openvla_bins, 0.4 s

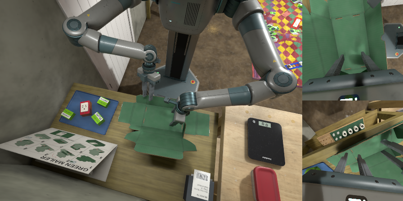R -20 -23 898, -5 78 63, 71 47 -52, 39. L 125 103 893, -13 38 91, 19 -89 40, 70. Base. Camera 896, -3 -42 -91

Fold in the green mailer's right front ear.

119 115 133 153 174 145 46 129 134 141 128 128 128 139 128 128 128
